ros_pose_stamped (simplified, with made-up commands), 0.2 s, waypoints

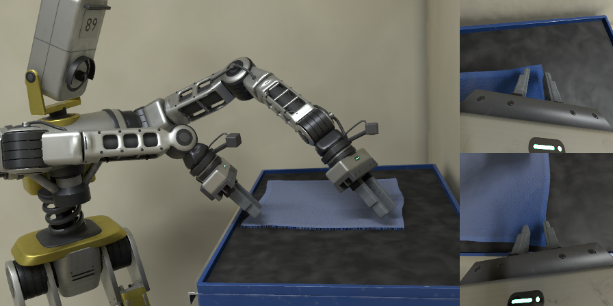R 479 255 997, 40 54 -74, 81 -59 0, 28. L 669 431 997, 63 24 -74, 36 -93 0, 28. Camera 1356 -325 1364, -83 51 -23, 54 84 -10
right_pose: {position: {x: 0.4789, y: 0.2546, z: 0.9967}, orientation: {x: -0.832, y: -0.422, z: -0.320, w: 0.163}}
right_gripper: {position: 0.0282}
left_pose: {position: {x: 0.6690, y: 0.4314, z: 0.9972}, orientation: {x: -0.918, y: -0.169, z: -0.353, w: 0.066}}
left_gripper: {position: 0.0280}

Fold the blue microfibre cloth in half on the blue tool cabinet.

right_pose: {position: {x: 0.4782, y: 0.2545, z: 0.9786}, orientation: {x: -0.836, y: -0.420, z: -0.315, w: 0.162}}
left_pose: {position: {x: 0.6688, y: 0.4296, z: 0.9783}, orientation: {x: -0.917, y: -0.176, z: -0.352, w: 0.067}}
